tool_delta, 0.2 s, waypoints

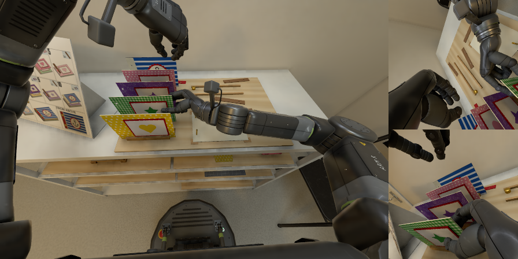R -95 313 309, -94 35 -5, -5 0 100, 13, tips 15 32 124, 24 60 125, 7 59 125, -10 40 66, -21 39 60. L -67 174 372, -18 82 54, -98 -16 -9, 9, tips 15 -35 124, 21 -59 126, 4 -59 125, -12 -60 122, -28 -62 109. Base. Head -3 47. Camera 1269, 1 82 57, 100 -1 0

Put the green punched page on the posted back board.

R500500500500500500493t500504500i500495500m500495500r500500500l500500500 L500499500500501500501t500500500i500501499m500500500r500500500l500500500 B500500500
